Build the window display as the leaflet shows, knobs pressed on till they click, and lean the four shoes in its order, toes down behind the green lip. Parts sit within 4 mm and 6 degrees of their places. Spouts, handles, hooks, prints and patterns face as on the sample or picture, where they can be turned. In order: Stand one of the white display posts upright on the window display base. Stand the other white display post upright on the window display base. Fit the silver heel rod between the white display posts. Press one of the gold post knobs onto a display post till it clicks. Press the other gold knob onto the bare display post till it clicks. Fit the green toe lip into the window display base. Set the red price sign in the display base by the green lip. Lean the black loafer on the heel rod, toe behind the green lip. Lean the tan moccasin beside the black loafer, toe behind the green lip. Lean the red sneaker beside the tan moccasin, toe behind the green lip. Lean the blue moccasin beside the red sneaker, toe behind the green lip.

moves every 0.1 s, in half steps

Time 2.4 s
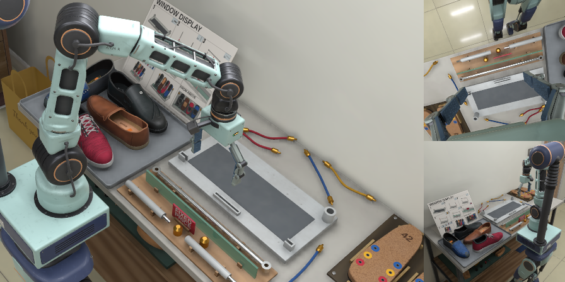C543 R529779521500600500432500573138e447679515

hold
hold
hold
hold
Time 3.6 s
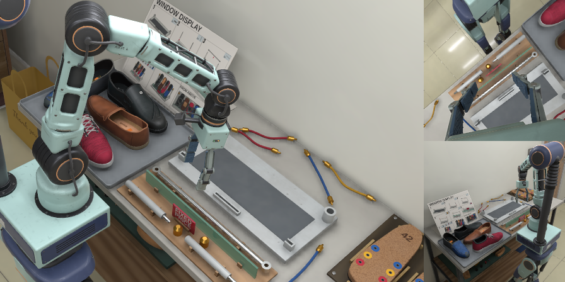C543 R515791527481598495474499596086e451680519

R437552525496560524460
R437552527498562524460
R439550527500560524471
R439550527504560525500
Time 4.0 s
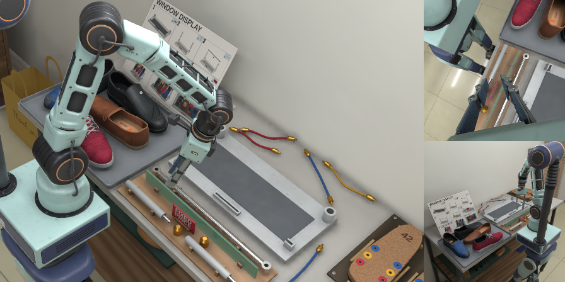C543 R501802533464593507520500598036e458682524

R439550525508560524500
R439550525511560522500
R441548525511558520500
R450548523510550516500
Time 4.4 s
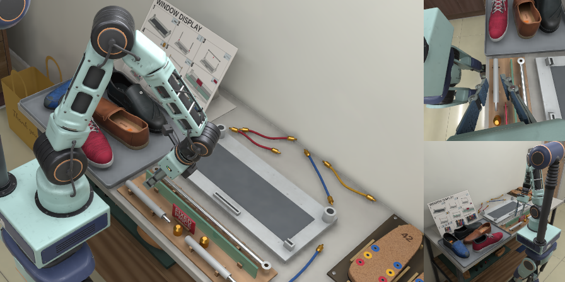C543 R488813539458585532561500579036e464684525

R461546516510540514500
R476538510507526509500
R485532506503514505500
R491522503502506500500
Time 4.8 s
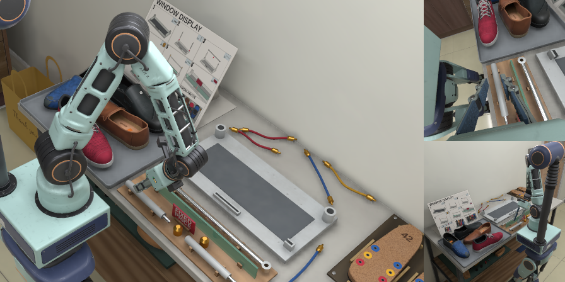C543 R483821541460581543574500568036e472687525

R498512502
R502504500
R500502500
R500502500
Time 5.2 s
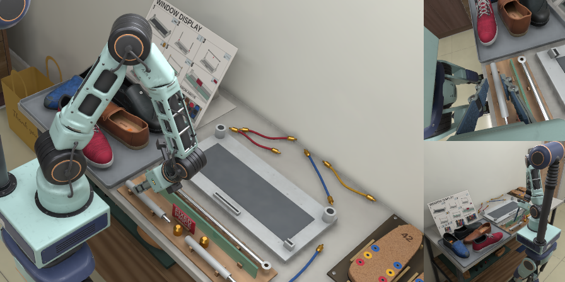C543 R483823541460581544574500567036e473688525

hold
hold
R500504500
R500512502
R501522504
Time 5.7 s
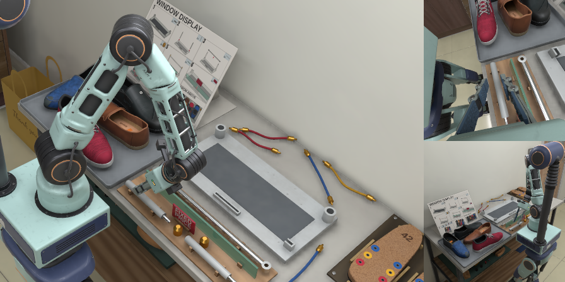C543 R483823541460581544574500567036e475689526

R502530502
R502534500
R502536502
R500530502
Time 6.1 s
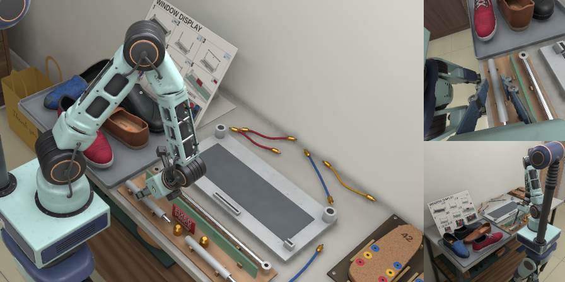C543 R484831542460581544574500567036e482694528

R500522500500498500465
R500512498
R500508500
R500504500
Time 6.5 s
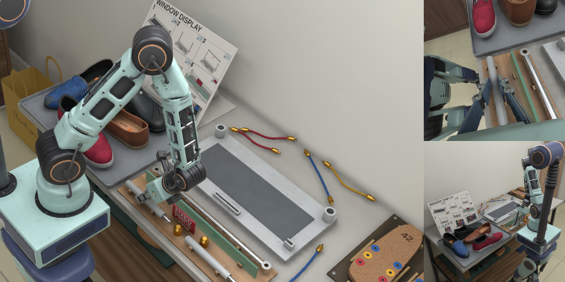C543 R484834542459580543573500568022e485696529

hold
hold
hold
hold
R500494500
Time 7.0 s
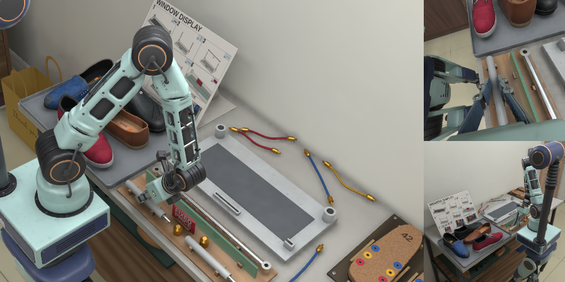C543 R484835542460580544573500568020e485696528

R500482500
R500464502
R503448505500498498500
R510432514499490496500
